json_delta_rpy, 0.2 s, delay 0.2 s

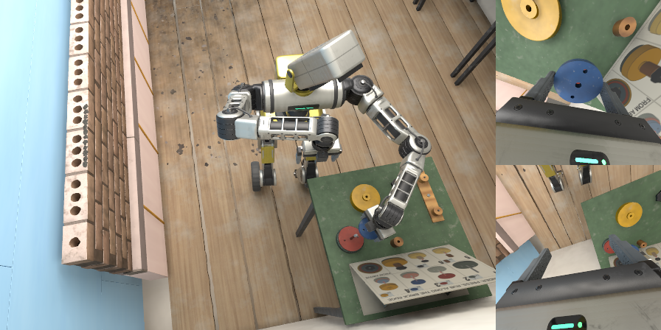R 342 9 357, 0 0 -100, 0 100 0, 110. L 548 221 141, 0 0 -100, 94 35 0, 83. Base. Camera 783 -216 1401, -39 -1 -92, 6 100 -3

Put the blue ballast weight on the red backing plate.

{"left": {"position": {"x": 6.8, "y": -20.7, "z": -0.7}, "rotation": {"roll": 0.0, "pitch": 0.0, "yaw": 0.3}, "grip": 0.67}}
